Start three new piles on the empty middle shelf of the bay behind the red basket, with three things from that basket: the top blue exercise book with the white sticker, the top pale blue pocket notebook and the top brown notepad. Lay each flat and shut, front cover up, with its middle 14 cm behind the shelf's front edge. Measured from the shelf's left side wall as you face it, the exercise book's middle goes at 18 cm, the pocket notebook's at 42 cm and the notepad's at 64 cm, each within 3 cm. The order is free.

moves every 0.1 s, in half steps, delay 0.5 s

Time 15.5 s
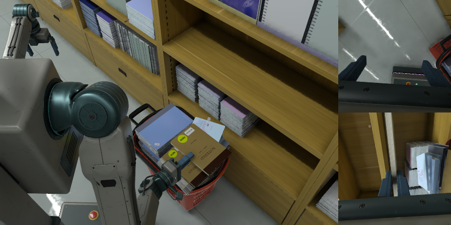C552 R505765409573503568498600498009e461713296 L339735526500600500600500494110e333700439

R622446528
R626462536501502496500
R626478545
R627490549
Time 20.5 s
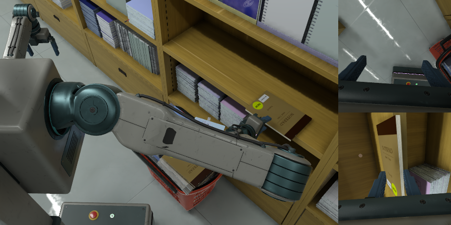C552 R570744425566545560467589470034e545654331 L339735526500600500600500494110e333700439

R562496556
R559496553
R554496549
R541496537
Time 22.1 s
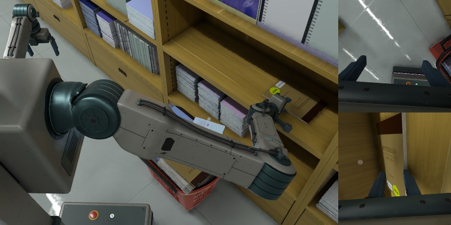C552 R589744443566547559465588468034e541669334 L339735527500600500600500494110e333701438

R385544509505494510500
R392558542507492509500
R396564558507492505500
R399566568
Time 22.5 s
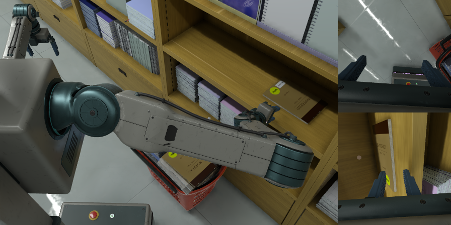C552 R573743431565548559465588466034e546654333 L339735526500600500600500494110e333700438

R402568571501496498500
R402568569499498497500
R403568567496498499500
R404568566
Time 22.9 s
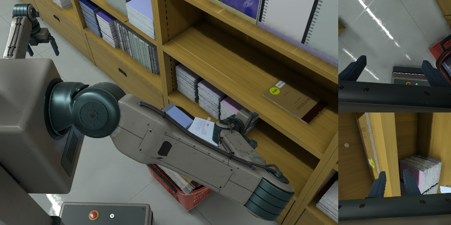C552 R553754436561550562462587467034e531682322 L339734526500600500600500494110e333701438

R406570564496498500500
R415576559495498502500
R427582549
R445586537497500503500
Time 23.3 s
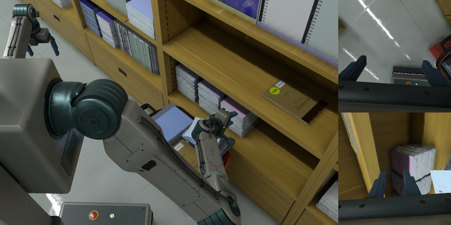C552 R536766449561550562464587466034e505711326 L339735527500600500600500494110e333700439

R461588523497500503500
R478578513
R488564504
R496540500
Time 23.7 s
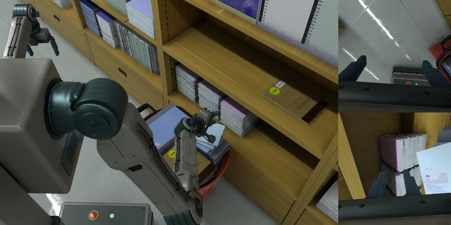C552 R524778458560551561463586464034e484725337 L339735526500600500600500494110e333701438

hold
hold
hold
hold
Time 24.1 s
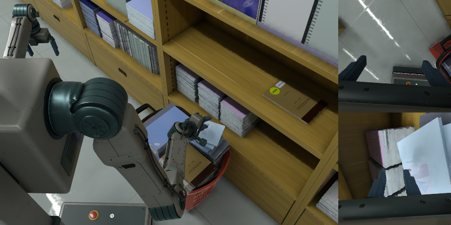C552 R519792461559553561463585463034e476729344 L339735526500600500600500494110e333701438

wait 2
R499502497
R499506497500502500500
R499510497
R499510497
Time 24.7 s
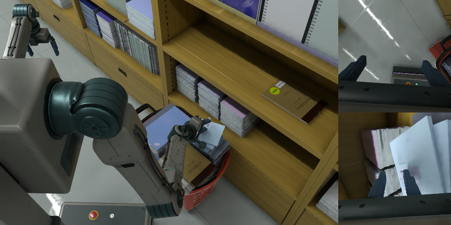C552 R519795461559553561462585462034e475729345 L339735526500600500600500494110e333701438

R499512497
R499512497
R499496497
hold
hold
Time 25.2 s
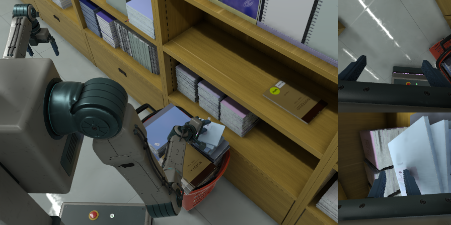C552 R519796461560553560462585463033e474730346 L339735526500600500600500494110e333701438

R500498500
hold
hold
R495500492
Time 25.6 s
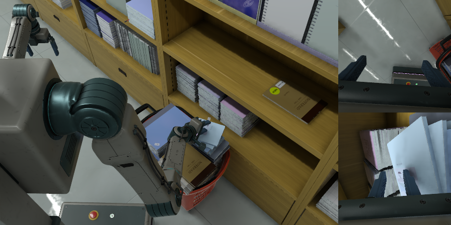C552 R519796461560553560462585463033e474730346 L339735526500600500600500494110e333701438

R490500481
R484500464
R478500451
R474500445
R475500448
R480500458
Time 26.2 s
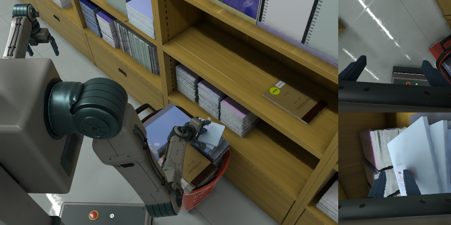C552 R518796460560553560462585463033e474730345 L339735526500600500600500494110e333701438

R486500471
R491500484
hold
hold
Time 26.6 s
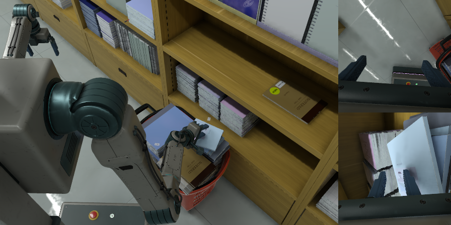C552 R515796453560553560462585463033e472729337 L339735526500600500600500494110e333701438

hold
R486490482501502498500
R471480465502502494500
R451480444505500493500
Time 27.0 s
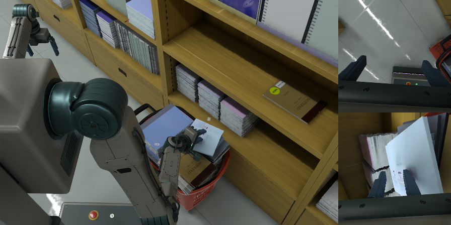C552 R513796448560553560462585463033e471729334 L339735526500600500600500494110e333700438

R441486432507500494500
R438500427509500493500
R442512434510500491500
R462536455508500490500
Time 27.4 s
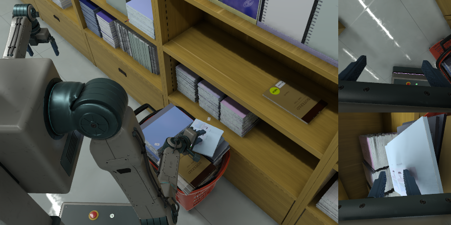C552 R511796446561552560463585463034e469728331 L339735527500600500600500494110e333700438

R482552480508500490500
R507550505508500490500
R523536524510500491500
R534516533
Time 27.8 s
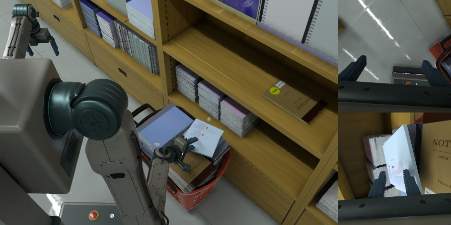C552 R501795434563547562466588467034e460727321 L339735526500600500600500494110e333700438

R536504533506500496488
R527488523508500490500
R515480512514500486480
R503472503518500481500
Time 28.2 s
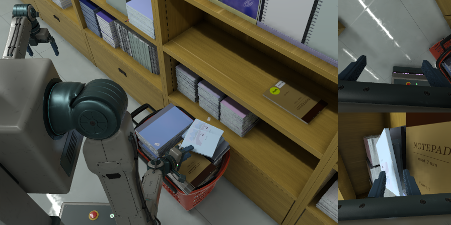C552 R500803433565540564472592472034e457728325 L339735527500600500600500494110e333700439

R500470500518500481500
R498476499514500486500
R500486500
hold
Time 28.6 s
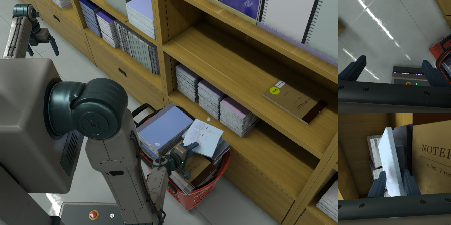C552 R505802438568531567478595478017e460730330 L339735526500600500600500494110e333700438

R500496500500500500486
R501498498500500500500
hold
hold
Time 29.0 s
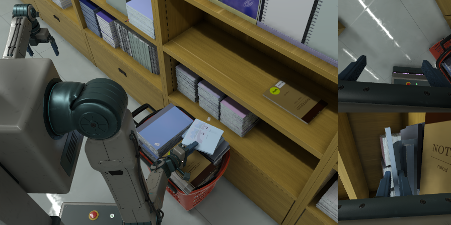C552 R505799438570521569485598485014e459730331 L339735526500600500600500494110e333700438

hold
hold
hold
hold
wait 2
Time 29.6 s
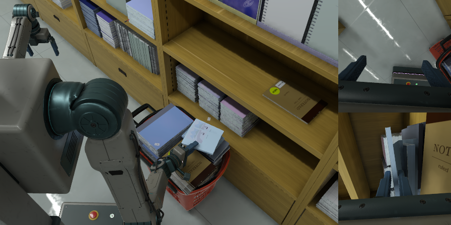C552 R505799438570521569485598485010e459730331 L339735526500600500600500494110e333700438

R498474499505500498500
R498444499510500491500
R501402503515504484500
R505374504516510481500
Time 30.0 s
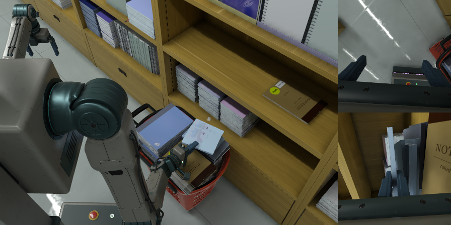C552 R505798438570520569486598486008e459730331 L339735526500600500600500494110e333700438

R509360510515516482500
R511356515511520487500
R514358518508524490500
R517360522507526494500
R526366532504526495500
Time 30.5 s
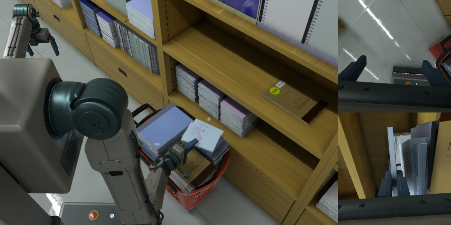C552 R505788439572512569491599491008e458729327 L339735527500600500600500494110e333700438

R539376543503526497500
R559398559501526498500
R574424574501524498500
R587458585501520498500
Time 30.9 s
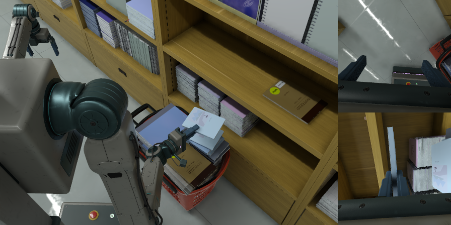C552 R507765441580503560498600498008e458728325 L339735526500600500600500494110e333700438

R592486589501514498500
R591510587502510501500
R580524576502508501500
R556536554500506500500
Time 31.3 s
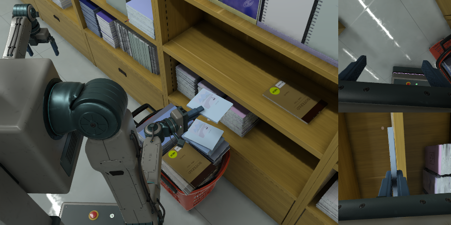C552 R515745449588502547499600499008e464731337 L339735526500600500600500494110e333700438

R530540529
R509532510
hold
hold
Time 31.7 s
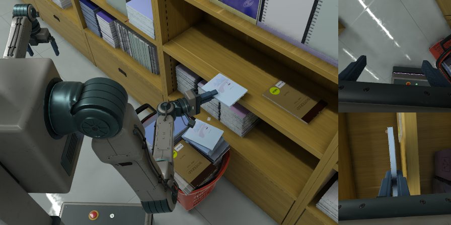C552 R531743465592501539499600500008e474730356 L339735527500600500600500494110e333701438

hold
hold
R498498499500500500526
hold
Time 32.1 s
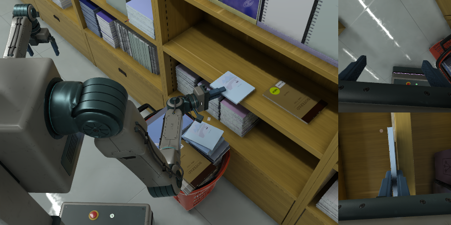C552 R536750470593500537500600500008e474730362 L339735526500600500600500494110e333701438

hold
hold
hold
hold
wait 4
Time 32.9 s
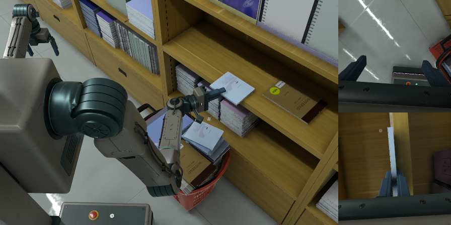C552 R536750470593500537500600500008e474730362 L339735526500600500600500494110e333701438

R491498496499498504500
R476500491496494509500
R458500486492488514500
R445502481488484519500
R453498482488482521500
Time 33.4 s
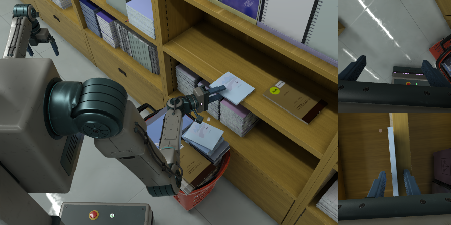C552 R536750470593500537500600499034e474730362 L339735526500600500600500494110e333701438

R474492484487482523500
R495484490488482521500
R508482490487480523500
R512480492487480523500
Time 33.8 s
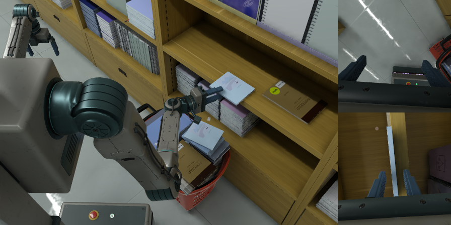C552 R530750469590509542493600495034e473731357 L339735526500600500600500494110e333701438

R514478492487480523500
R514478492486482520500
R514478492486482520500
R516480498488484519500
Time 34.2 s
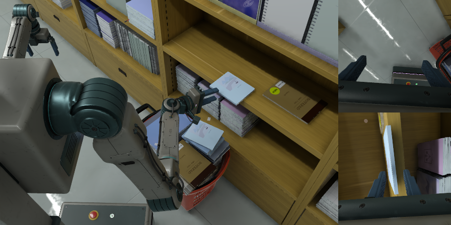C552 R528749467583524550480597486034e477729349 L339735526500600500600500494110e333701438

R523484507492486516500
R531488519494490510500
R537492527
R542496536
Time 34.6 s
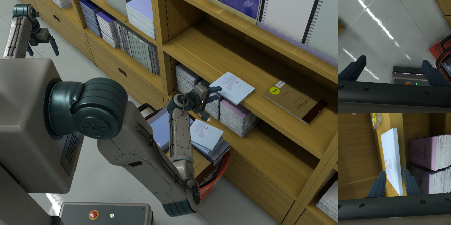C552 R530746465573539556470592475034e491724344 L339735526500600500600500494110e333701438

R550498543499500502500
R556498550
R560498551
R561498554
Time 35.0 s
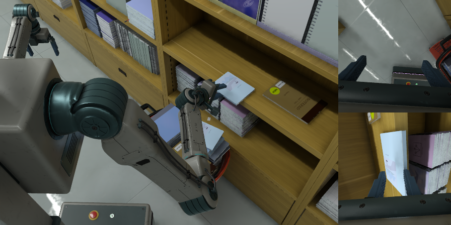C552 R535744468566546559465589469034e501718345 L339735526500600500600500494110e333701438

R561498554
R558496550
R552496544
R537496532
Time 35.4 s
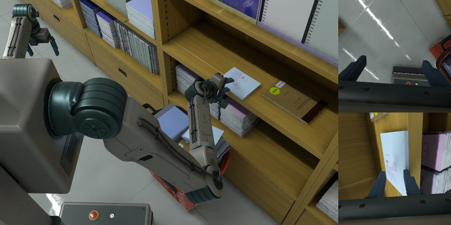C552 R544744476566547559465588469034e505717353 L339735526500600500600500494110e333701438

R521496519
hold
hold
hold
